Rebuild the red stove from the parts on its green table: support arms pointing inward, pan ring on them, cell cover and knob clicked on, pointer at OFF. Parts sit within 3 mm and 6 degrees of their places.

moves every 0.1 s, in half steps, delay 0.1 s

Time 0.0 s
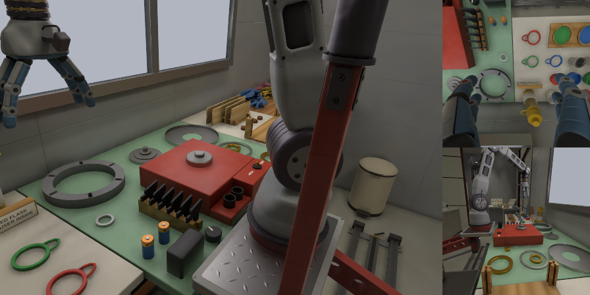C525 R424546376500600500450500414126t518426647i518574647m482574647r482426647e514456376

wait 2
R500502500
R500504500
R500506500e500506500
R500508500e501510502
R500508500e501510502
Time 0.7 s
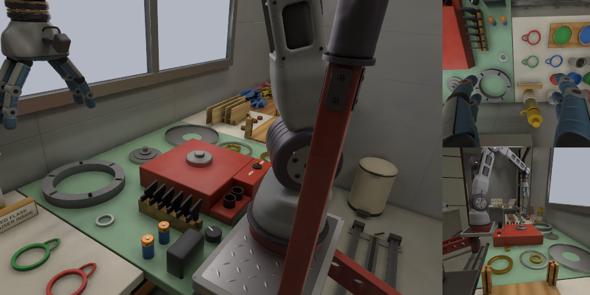C525 R424547376500600500450500414126t518426647i518574647m482574647r482426647e514457376

R500506500e500508500
R500508500e498508501
R500510500e498508501
R500508500e500508500
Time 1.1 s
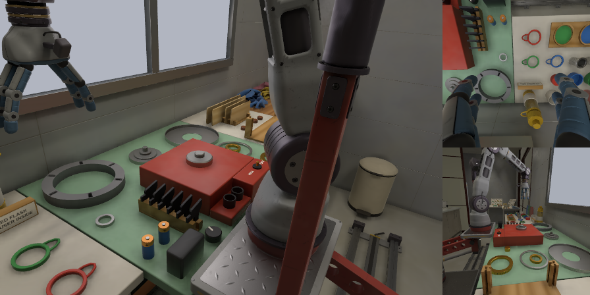C525 R424549376500600500450500414126t518426647i518574647m482574647r482426647e514459376

R500506500
R500504500
hold
R500502500
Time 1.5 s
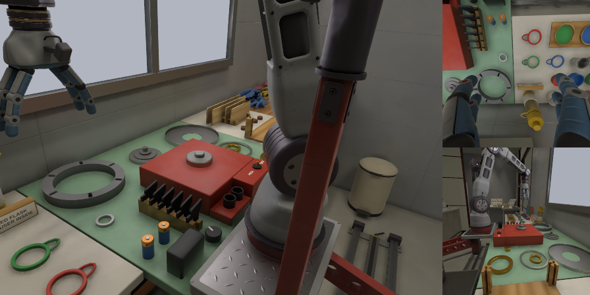C525 R424550376500600500450500414126t518426647i518574647m482574647r482426647e514460377

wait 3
Rt500497499i500503499m500503499r500497499
Rt500489494i500511494m500511494r500489494
Rt500480487i500521488m500521488r500479488
Rt500477483i500525484m500525484r500475484
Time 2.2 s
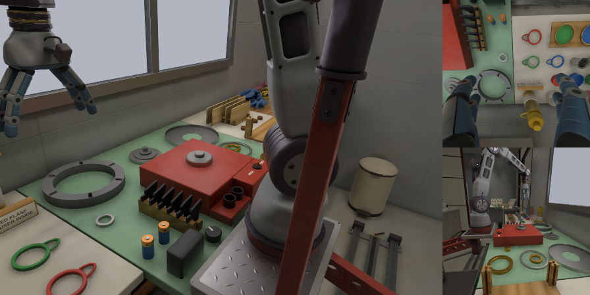C525 R424550376500600500450500414126t518423645i518577646m482577646r482423646e514460377

Rt500483485i500520486m500520486r500480486
Rt500491491
Rt500497497i500504496m500504496r500496496
hold
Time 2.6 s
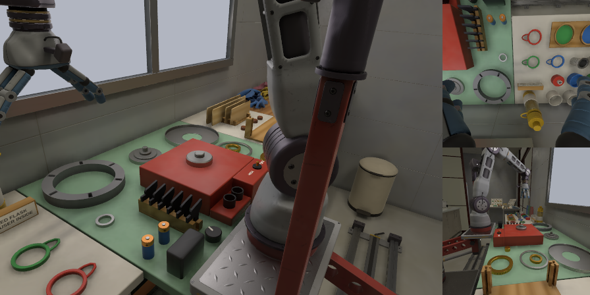C525 R424550376500600500450500414126t518400628i518602629m482602629r482398629e514460377

Rt500501501
R509510522t500505504i500496503m500496503r500504503
R522526554i500494504m500494504r500506504
R531536578t500505504
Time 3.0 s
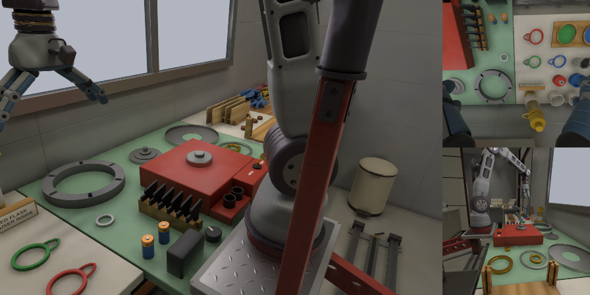C525 R426553381500600499450500414126t518403630i518599631m482599631r482401631e515459378

R535538590t500502501i500498501m500498501r500502501
R536540594t500512507i500484509m500484509r500516509
R536540594t500501501i500499500m500499500r500501500
R535540592t500506504i500489506m500489506r500511506
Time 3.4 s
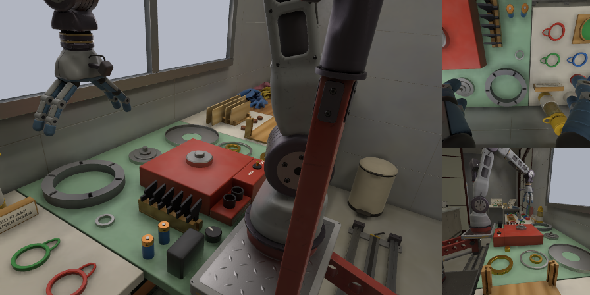C525 R434562401500600499450499414126t518411635i518588637m482588637r482412637e517459383

R535542592t500495497i500506496m500506496r500494496
R536542594t500497498
R536540594
R535540592
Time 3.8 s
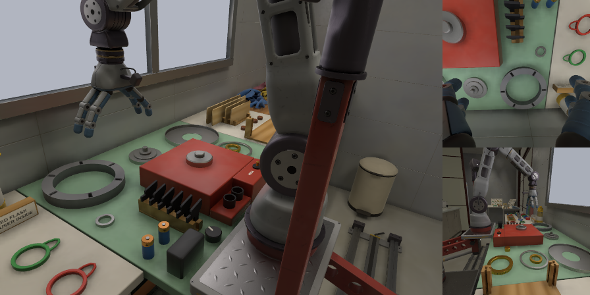C525 R441571422500600499450499414126t518407633i518593634m482593634r482407634e516460389

R535542592
R536542594
R536540594
R535540592
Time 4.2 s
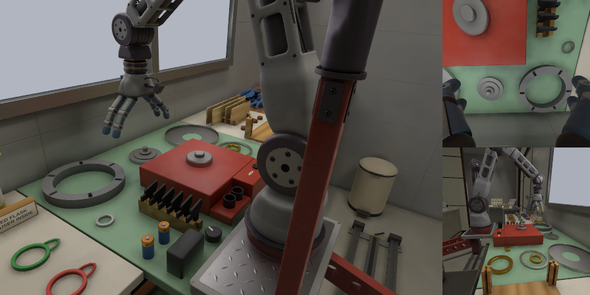C525 R449580442500600499450499414126t518406633i518594634m482594634r482406634e512462398

R535540592
R535542592
R536540594
R536540594
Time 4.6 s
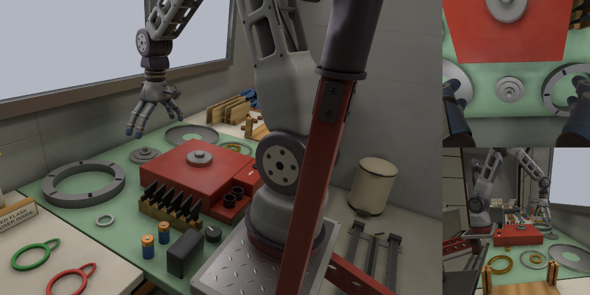C525 R456588460500600499450499414126t518406633i518594634m482594634r482406634e510466407

R535542592
R535542592
R537540591
R537540591
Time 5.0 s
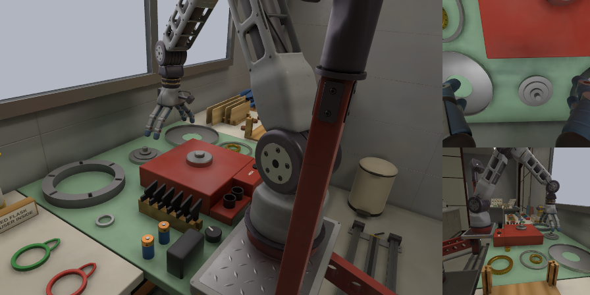C525 R464597480500600499450499414126t518406633i518594634m482594634r482406634e508472421

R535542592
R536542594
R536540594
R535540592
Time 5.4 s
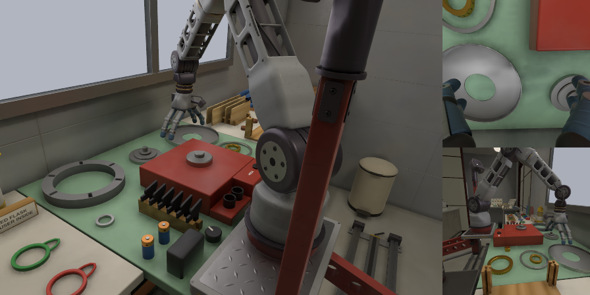C525 R472606501500600499450499414126t518406633i518594634m482594634r482406634e508481436

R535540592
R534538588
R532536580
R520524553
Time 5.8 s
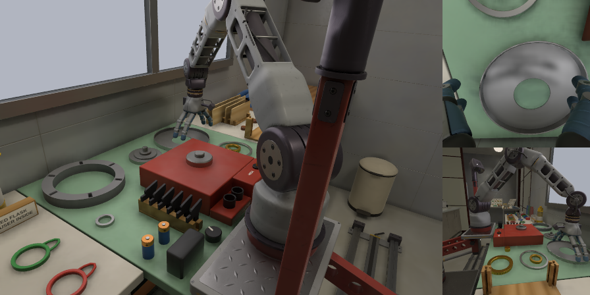C525 R480615522500600499450499414126t518406633i518594634m482594634r482406634e510496453

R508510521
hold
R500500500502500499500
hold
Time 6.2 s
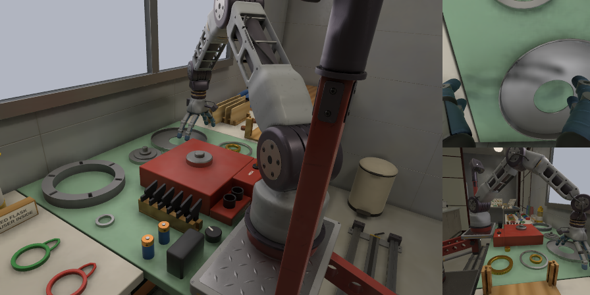C525 R481617525500600500450500414126t518406633i518594634m482594634r482406634e510498455

hold
hold
R472500477
R445500454
R434500444
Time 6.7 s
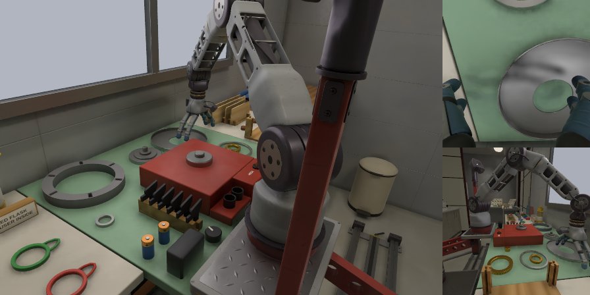C525 R479617523500600500450500414126t518406633i518594634m482594634r482406634e509497454

R442500450
R464500469
R488500489
hold
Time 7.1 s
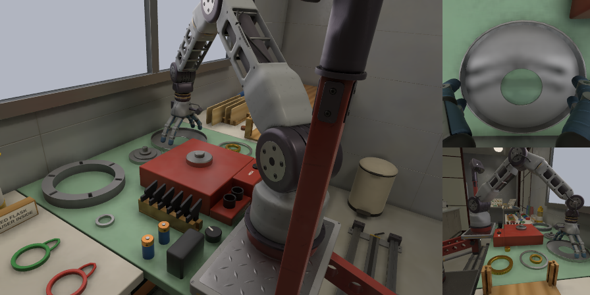C525 R467617513500600500450500414126t518406633i518594634m482594634r482406634e503495449

hold
hold
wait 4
R487522500
R477544500500502500500
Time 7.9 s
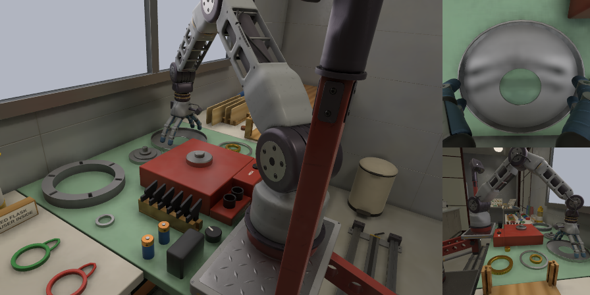C525 R466618513500600500450500414126t518406633i518594634m482594634r482406634e502496449

R483550499
R496538499
R499536498
Ri500497502m500497502r500503502
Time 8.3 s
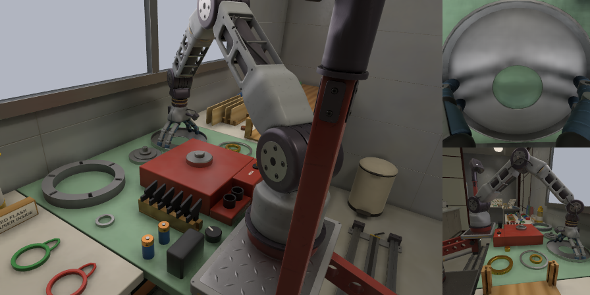C525 R464622513499600500449499414126t519405632i518596633m482595633r482405633e500499451

Rt500507505i500489507m500489507r500511507
Rt500513507i500479511m500479511r500521511
R499532498t500519510i500470514m500470514r500530514
R499514498t500517509i500472513m500472513r500528513
R503496497t500515508i500475512m500475512r500525512
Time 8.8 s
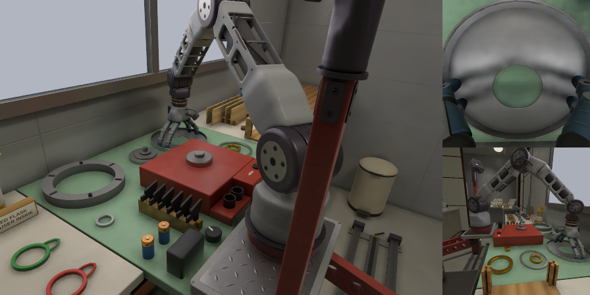C525 R464621513499600500449500414126t519413637i518587638m482587638r482414638e500498450

R514486498499500498500t500506503i500487506m500487506r500512506
R523478500t500497499i500498501m500499501r500501501
R518480499t500498502i500506499m500507499r500494499
Rt500496501i500510497m500510497r500490497
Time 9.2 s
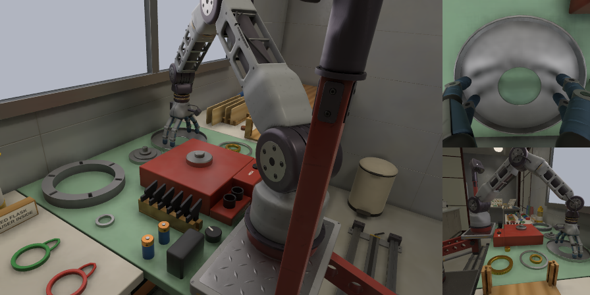C525 R467617513500600500449500414126t519417640i518577643m482578643r482422643e503495449

Rt500495498i500511495m500510495r500490495
Rt500491494i500511493m500510493r500490493
Rt500490492i500511492m500511492r500490492
R500500500i500507495
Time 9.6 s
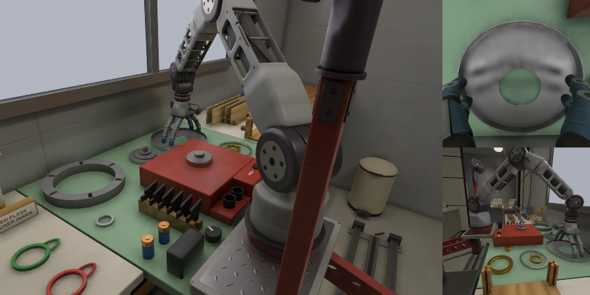C525 R467617513500600500449500414126t519409636i518590636m482590637r482411637e503495449

Ri500504497r500495497
Rm500502499
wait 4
R501500502
hold
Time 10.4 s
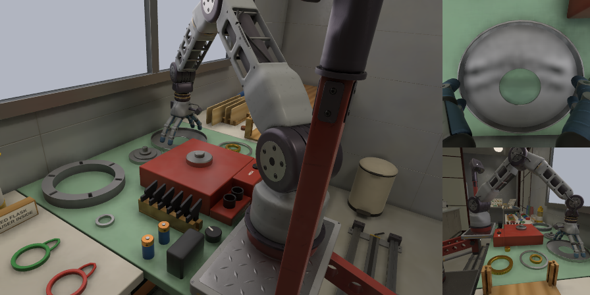C525 R467617513500600500449500414126t519406632i518593634m482595633r482406633e503495449

R500500500
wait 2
R489514499
R479530500
R484538501
